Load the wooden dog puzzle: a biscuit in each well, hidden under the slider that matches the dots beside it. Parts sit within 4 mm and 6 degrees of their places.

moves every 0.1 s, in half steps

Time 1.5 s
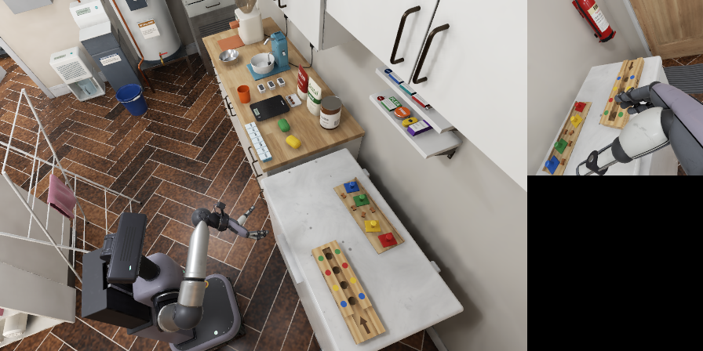C555 R468730360579527555543539419081t513490603i518589604m503590605r489590602e413731286

R499498502
R499496502
R499488502e500490500
R499478502e500478500
R499464502e500464500
R497452500e500454500
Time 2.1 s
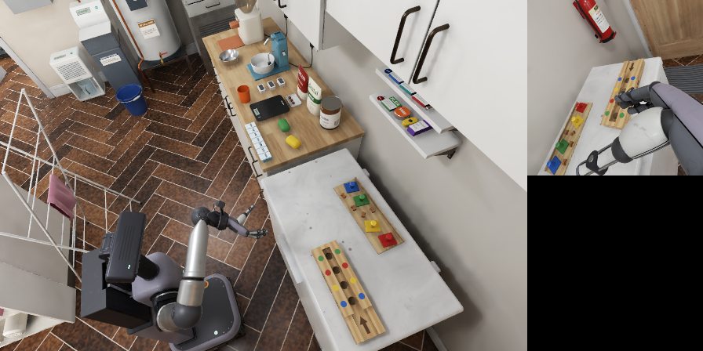C555 R468727360579527555543539419081t513490603i518589604m503590605r489590602e412728286

R497442500e499448502
R499434502e498444503
R499438502e498444503
R498442503e499446502
R499446502e500446500
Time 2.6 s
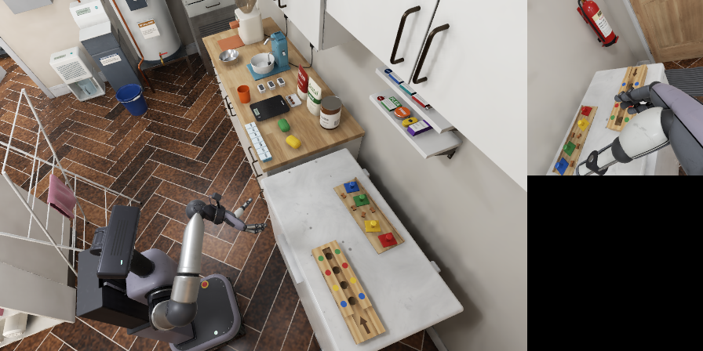C555 R468715360579527555543539419081t513490603i518589604m503590605r489590602e412717287

R499444502e500446500
R499446502e500446500
R499446502e500446500
R499448502e500446500
R499444502e500446500
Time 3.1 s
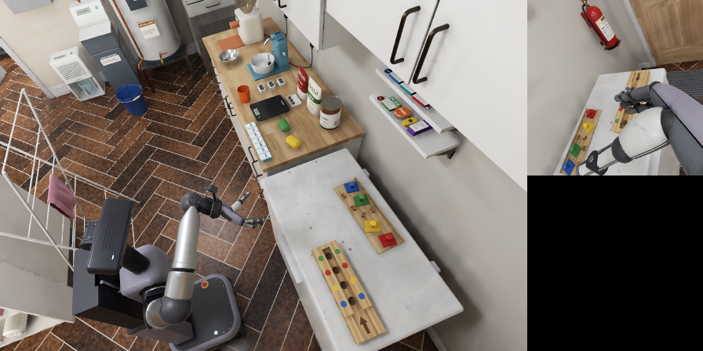C555 R468704360579527555543539419081t513490603i518589604m503590605r489590602e412706287

R497446500e501446498
R497444500e500446500
R499446502e500446500
R499448502e500446500
R498444503e500446500
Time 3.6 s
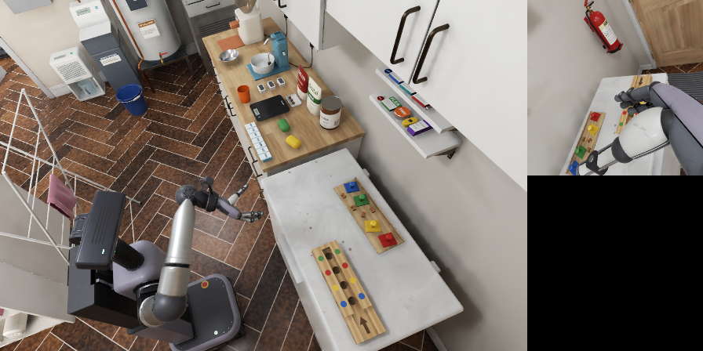C555 R468693360579527555543539419081t513490603i518589604m503590605r489590602e412695287

R498446503e500446500
R499444502e500446500
R499446502e500446500
R499446502e501446498
R499446502e501446498
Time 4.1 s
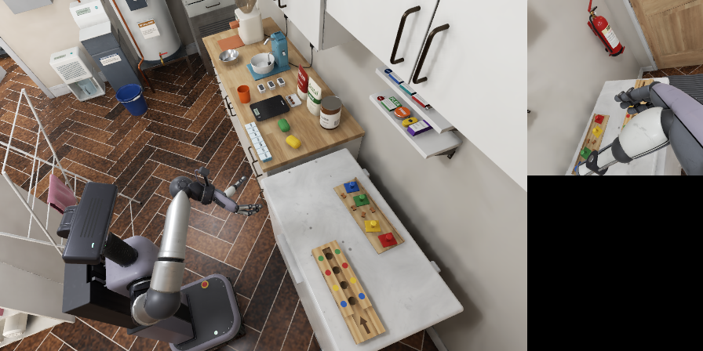C555 R468682360579527555543539419081t513490603i518589604m503590605r489590602e412684287

R499450502e501446498
R499456502e502448497
R497468500e502460497
hold
R499492502
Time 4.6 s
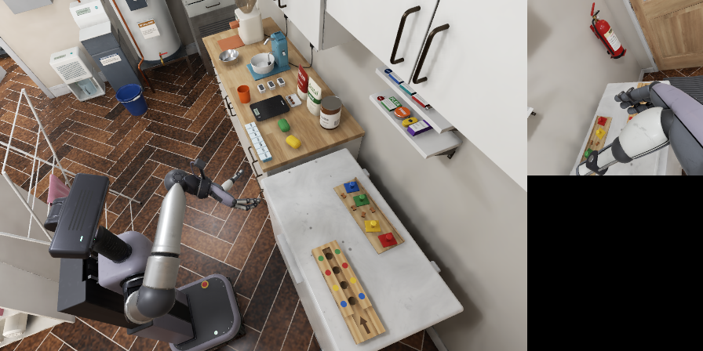C555 R468674360579527555543539419081t513490603i518589604m503590605r489590602e413674286

hold
hold
hold
hold
B502500504
B506500511
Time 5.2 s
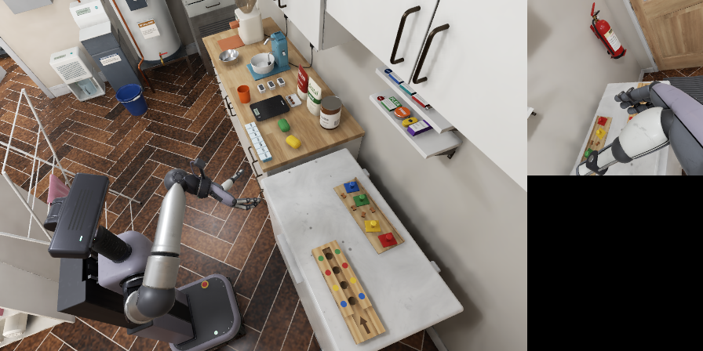C555 R468673360579527555543539419081t513490603i518589604m503590605r489590602e413674287

B512499521
B518499531
B524499542
B529499551
B533498558
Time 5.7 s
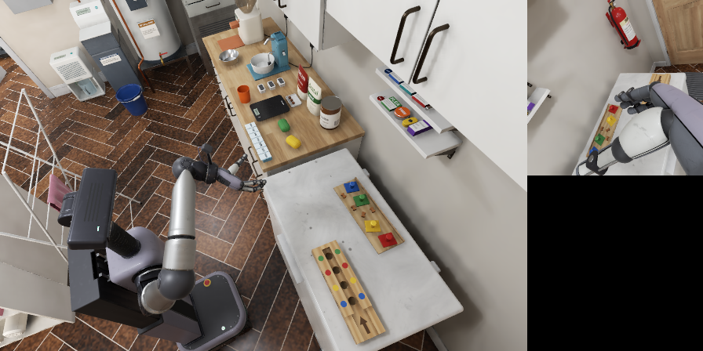C555 R472673378572527564553539425081t513490603i518589604m503590605r489590602e426674298

B537499565
B541499572
B544500577
B546499581
B547500584
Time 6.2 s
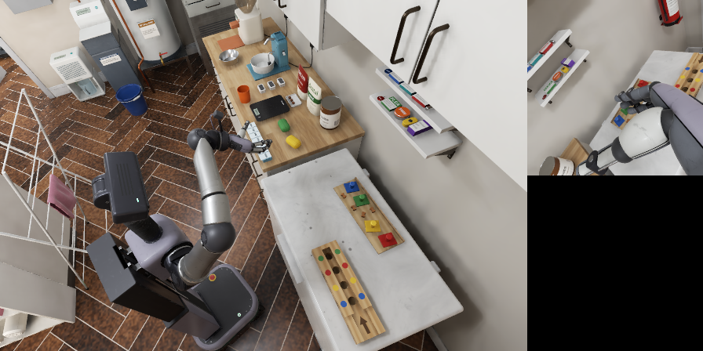C555 R474673417553527580570539441081t513490603i518589604m503590605r489590602e450674328

B548500586
B549500587
B549499586
B548499584
B546500581
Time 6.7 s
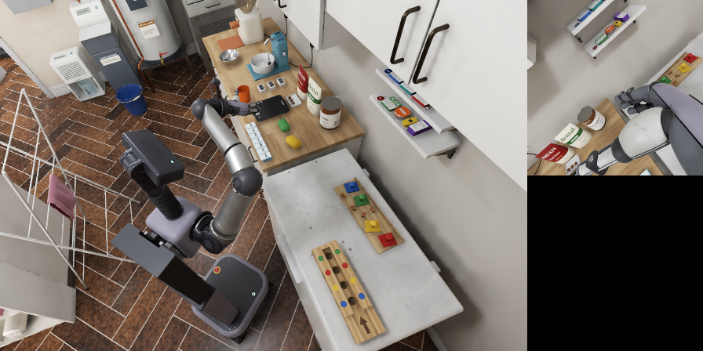C555 R464673462526527593585539464081t513490603i518589604m503590605r489590602e467674370

B543500577
B540499572
B536499565
B533499558
B528499550
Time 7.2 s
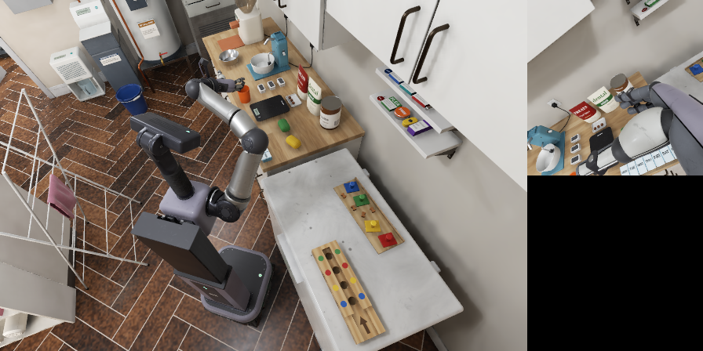C555 R445673495503527596591539486081t513490603i518589604m503590605r489590602e471674406

B523499541
B517499531
B512499521
B506499511
hold
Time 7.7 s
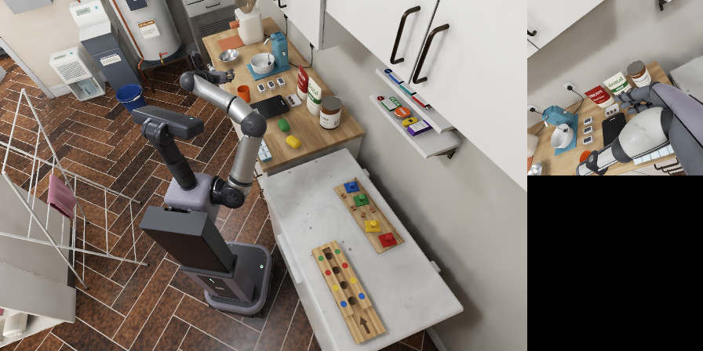C555 R435673507493527596592539496081t513490603i518589604m503590605r489590602e470674421

hold
hold
hold
hold
hold
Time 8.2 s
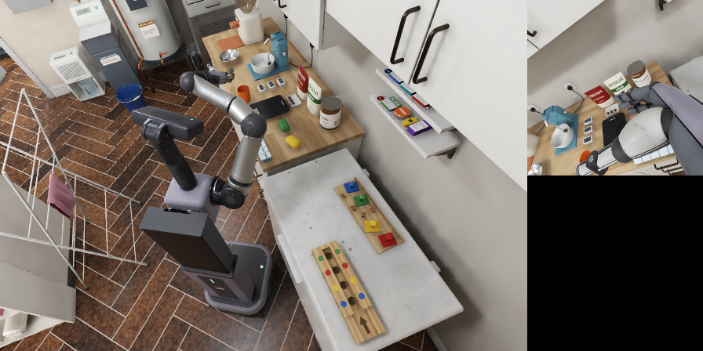C555 R435673507493527596592539496081t513490603i518589604m503590605r489590602e470674421

Ri499500500m500493500r500498500
Ri497500500m500474495r500479500
Ri496500500m501455478r501454487
Ri496500500m502457461r502450465
Rm501475464r502468455
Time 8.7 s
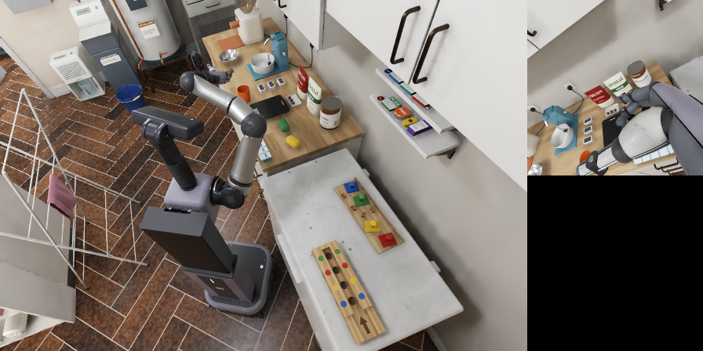C555 R435673507493527596592539496068t513490603i515589604m504552592r490554596e470674421

Rm500492480r501490469
Rm500499493r501499486
Rr500500496
hold
R500502503r500500499
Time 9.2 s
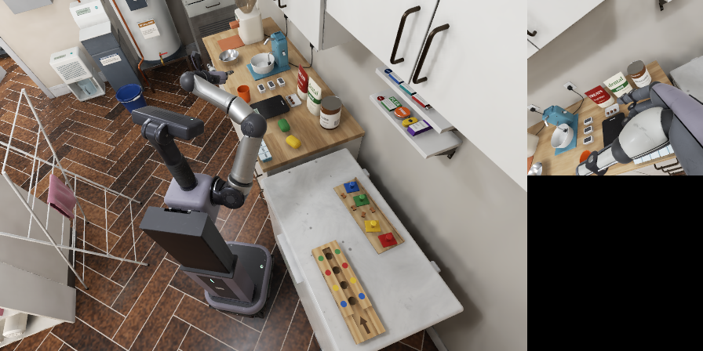C555 R435673507493527596592539496061t513489603i513589604m505537563r492534556e470674421

R505510506497502500500
R514524515496504499500e502500501
R525540523493506500500e500500500
R538556530490510500500e503500500
R552570535487512501500e503504502
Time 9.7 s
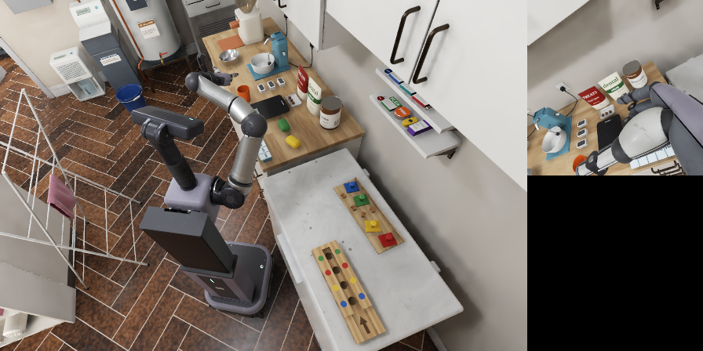C555 R440680511497531595592539491061t513489603i513589604m505537563r492534556e471674422

R566586538484516501500e505504504
R581600538483518503500e506506502
R599612534479522505500e508504503
R615622526478524506500e509506501
R632632516479530509500e512506501
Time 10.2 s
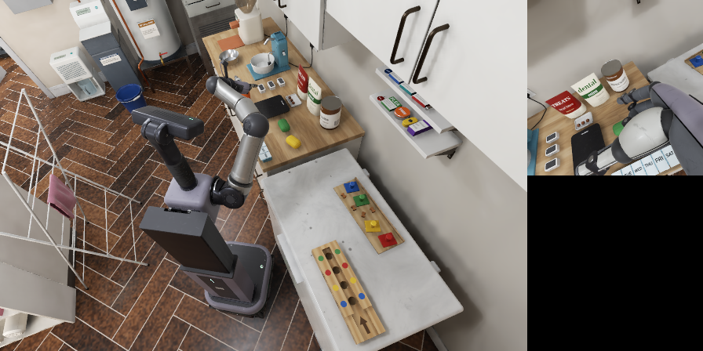C555 R459703518509544589588539472061t513489603i513589604m505537563r492534556e472675422

R648638500480534510500e513506499
R662640483480538510500e513506499
R674640463482542512500e515506496
R684638440483546513500e515506496
R688632416485548514500e516506492
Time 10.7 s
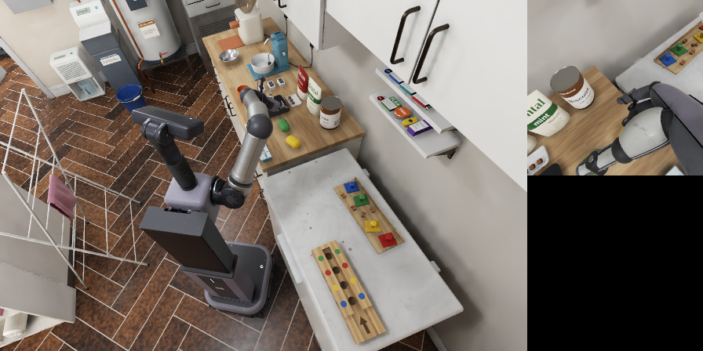C555 R495733512528556578573540444061t513489603i513589604m505537563r492534556e475677422

R689626394486550512500e517506493
R688628372480544510500e522512494
R683634351471534506500e528518498
R672636328462524505500e532522501
R655628311458518504500e532524501
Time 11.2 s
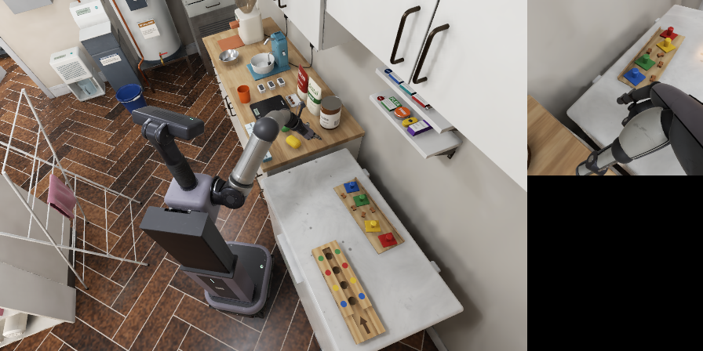C555 R534761483542570557553532421061t513489603i513589604m505537563r492534556e480680421

R636612297458514504500e530522499
R615596292459514505500e530522499
R595578292461514506500e528522498
R577560300465514507500e524520498
R559544311468512507500e521518495
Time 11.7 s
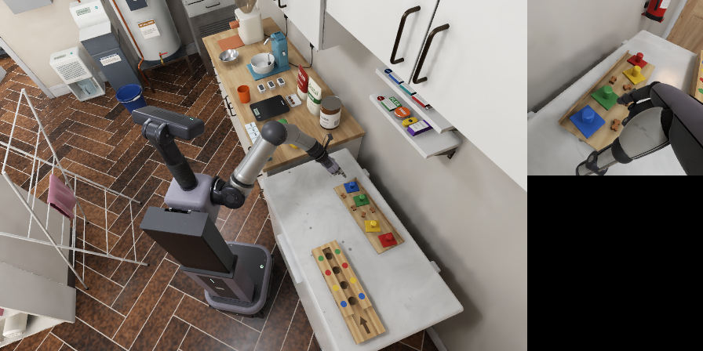C555 R556780441543585532544512411061t513489603i513589604m505537563r492534556e486684420

R543530327473512507500e518514496
R531518347477510505500e515512496
R520510369479510505500e514512498
R514506394483508503500e511510498
R507502421488506503500e508508499
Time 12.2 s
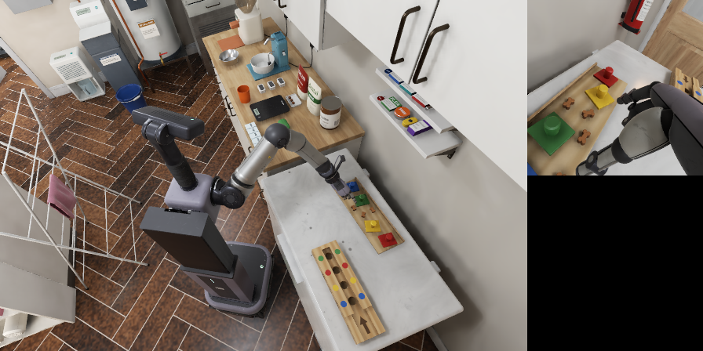C555 R562784411541590516537499407061t513489603i513589604m505537563r492534556e489686419

R503500448e506506499
Re503502500
hold
R498498499498500499500
hold
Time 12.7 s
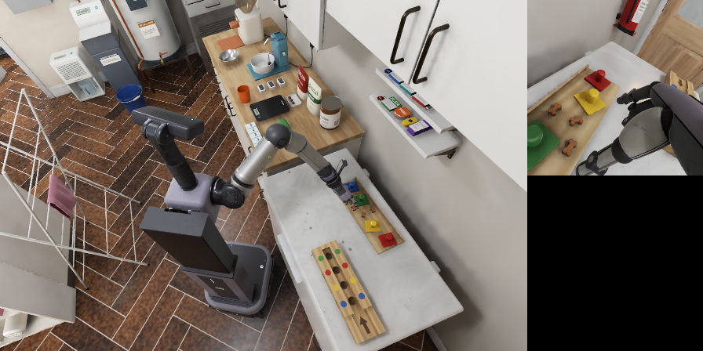C555 R563784406540591513537498407061t513489603i513589604m505537563r492534556e489687419

hold
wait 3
R497496500
R494496501
hold
hold
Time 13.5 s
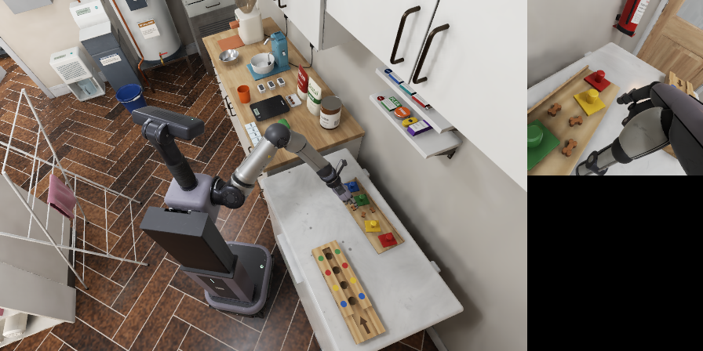C555 R562783406540591513537497407061t513489603i513589604m505537563r492534556e489687420

hold
hold
R498514499t500506501i500489501
R498530499t500512501i500484501
R498550499t500513501i500486501
R500558500t500512500i500487500
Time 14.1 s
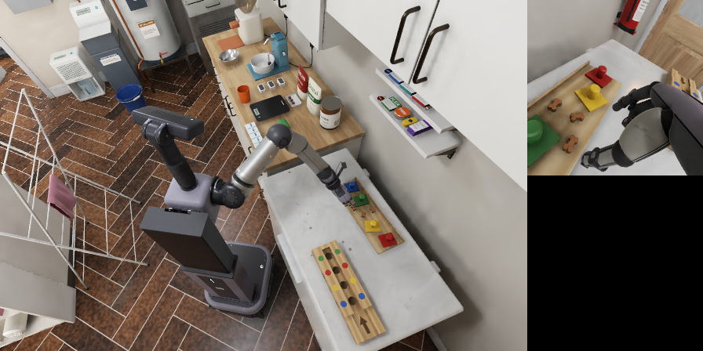C555 R562788406540591513537497407043t513500605i513574605m505537563r492534556e491689422

R500554500t500512500i500487500
R498544499t500513500
R498524499t500511500
Rt500503500i500495500m501500499r500500499
R497502500t501514497i502482496m501500497r500500498
